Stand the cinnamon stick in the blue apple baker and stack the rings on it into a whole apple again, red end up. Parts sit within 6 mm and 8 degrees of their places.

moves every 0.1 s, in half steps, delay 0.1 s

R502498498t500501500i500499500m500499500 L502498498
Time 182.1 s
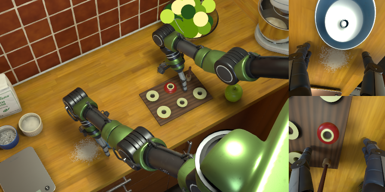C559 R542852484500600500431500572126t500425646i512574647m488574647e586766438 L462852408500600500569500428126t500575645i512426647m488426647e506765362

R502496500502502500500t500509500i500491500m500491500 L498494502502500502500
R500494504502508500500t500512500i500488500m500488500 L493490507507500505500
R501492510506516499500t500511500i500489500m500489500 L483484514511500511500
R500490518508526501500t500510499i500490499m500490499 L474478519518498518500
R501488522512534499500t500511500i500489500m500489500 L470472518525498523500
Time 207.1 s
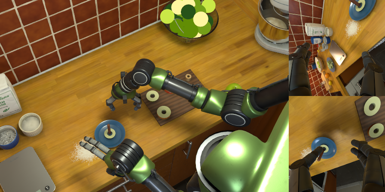C559 R493830436499600500599501515072t500455646i512544647m488544647e590781406 L471807373437563546551578463126t500575645i512426647m488426647e562792307

R595530596
R593536596
R591546592
R582556581
R570564566
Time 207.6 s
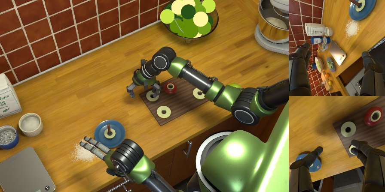C559 R512837455500600500599500515072t500455646i512544647m488544647e601785410 L471807373437563546551578463126t500575645i512426647m488426647e562792307

R547560545
R527548525
R513530511
hold
hold
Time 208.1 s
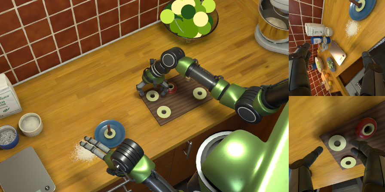C559 R519847463500600500599500515072t500455646i512544647m488544647e605786412 L472807373437563546551578463126t500575645i512426647m488426647e562792307

hold
hold
R502504498t500504500i500496500m500496500
R502512498t500505500i500495500m500495500
R502524498
R500530498t500505500i500495500m500495500
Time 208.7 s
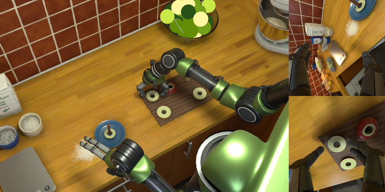C559 R520849463500600500599500515065t500458646i512541647m488540647e605786412 L472807373437563546551578463126t500575645i512426647m488426647e562792307

R500528498t500505500i500495500m500495500
R502522498t500505500i500495500m500495500
R502514500t500505500i500495500m500495500
Rt500505500i500495500m500495500
Rt500505500i500495500m500495500
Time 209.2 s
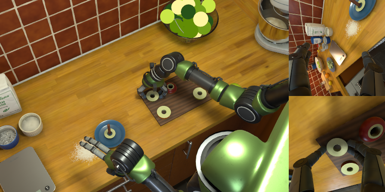C559 R519854463500600500599500515052t500465646i512534647m488534647e604786412 L471807373437563546551578463126t500575645i512426647m488426647e562792307

Rt500501500i500494500m500495500
Rt500503499i500498499m500498499
Rt500506499i500496499m500496499
Rt500511498i500495499m500495499
Ri500494499m500494499
Rt500510498i500493499m500493499
Ri500492499
hold
R502498498
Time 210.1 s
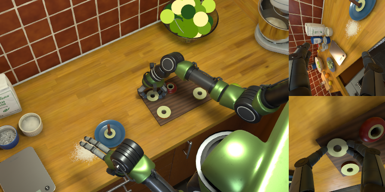C559 R519854463500600500599500515047t500468645i512532647m488532647e604786412 L472807373437563546551578463126t500575645i512426647m488426647e562792307

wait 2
R502486498
R502470498
R500440496
R495414493
R484396480
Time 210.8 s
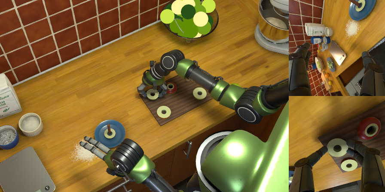C559 R519849463500600500599500515046t500468645i512532647m488532647e605786412 L471807373437563546551578463126t500575645i512426647m488426647e562792307

R467392461
R445406440
R429426422
R417450409
R410468402
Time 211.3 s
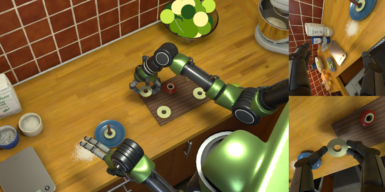C559 R510830453500600500599500515046t500468645i512532647m488532647e601785410 L472807373437563546551578463126t500575645i512426647m488426647e562792307

R408486398
R406496398
R406502398
R408504398
R412506403
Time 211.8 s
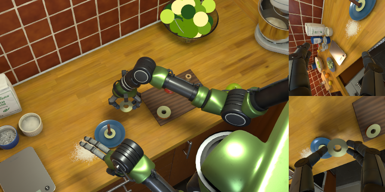C559 R490828433500600500599499515046t500468645i512532647m488532647e590781407 L471807373437563546551578463126t500575645i512426647m488426647e562792307

R422506412
R438504431
R458502450
R479500472
hold
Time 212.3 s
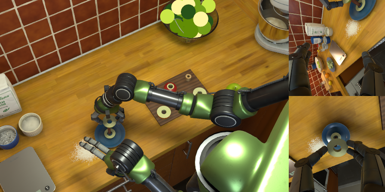C559 R476830418500600500599500515046t500468645i512532647m488532647e579775402 L471807372437563546551578463126t500575645i512426647m488426647e562792307

R500498496
hold
hold
hold
R502508502
R502518504
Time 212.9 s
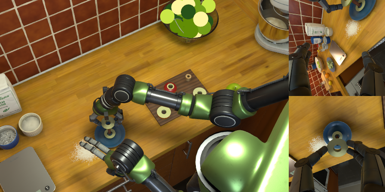C559 R475830417500600500599500515046t500468645i512532647m488532647e578775402 L471807372437563546551578463126t500575645i512426647m488426647e562792307

R502540504
R504560502
R504578500
R504582500
R504574500
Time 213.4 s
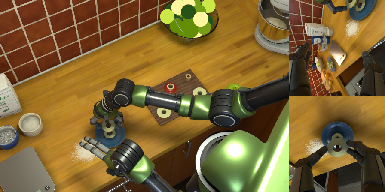C559 R475838418500600500599500515046t500468645i512532647m488532647e577774402 L471807372437563546551578463126t500575645i512426647m488426647e562792307

R502558500
R502540500
R504528500
R504516500
hold
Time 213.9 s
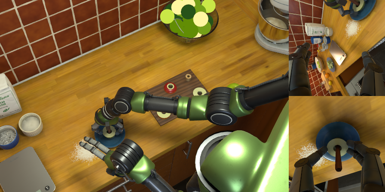C559 R475850418500600500599500515046t500468645i512532647m488532647e575772403 L471807372437563546551578463126t500575645i512426647m488426647e562792307

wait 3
Rt500504499i500496499m500496499
Rt500499500i500499500m500499500
Rt500498500i500502500m500502500
Rt500497500i500503500m500503500
Ri500503500m500503500
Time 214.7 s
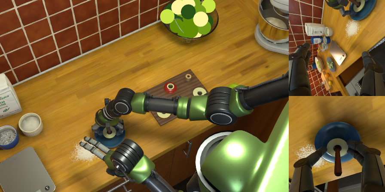C559 R475851418500600500599500515050t500466645i512534647m488533647e574772403 L471807372437563546551578463126t500575645i512426647m488426647e562792307

hold
Rt500499500i500501500m500501500
Rt500499500
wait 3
R504486500t500495500i500504500m500504500
R504468500t500488500i500511500m500511500
R504438500
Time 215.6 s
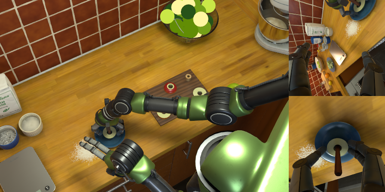C559 R475851418500600500599500515055t500463645i512536647m488536647e575772403 L471807372437563546551578463126t500575645i512426647m488426647e562792307

R506410501
R519388508
R538384520
R573410536
R600444551
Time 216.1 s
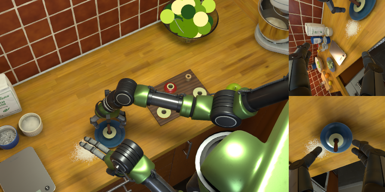C559 R477834419499600500599501515076t500453645i512546647m488546647e580776402 L471807372437563546551578463126t500575645i512426647m488426647e562792307

R620480561
R628502564
R630514566
R630518566
R630518566
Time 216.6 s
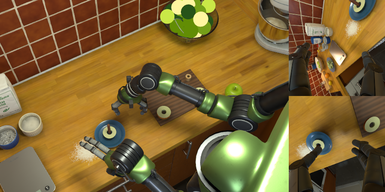C559 R499828430499600500599501515076t500452645i512546647m488546647e598785403 L472807373437563546551578463126t500575645i512426647m488426647e562792307

R628520566
R628520566
R628520566
R628520566
R628520564
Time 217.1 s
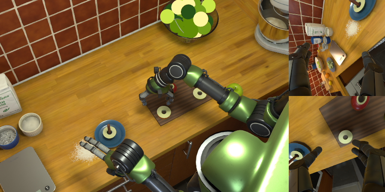C559 R525833444499600500599501515076t500452645i512546647m488546647e615791401 L472807373437563546551578463126t500575645i512426647m488426647e562792307

R628522564
R628522564
R628526564
R624530562
R615540557
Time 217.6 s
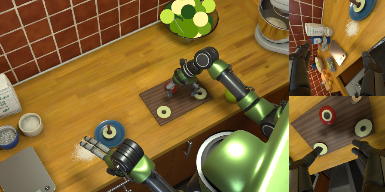C559 R551837457499600500599501515076t500452645i512546647m488546647e627792396 L472807373437562546550578463126t500575645i512426647m488426647e562792307

R602546551
R575546536
R547540523
R521526510
hold
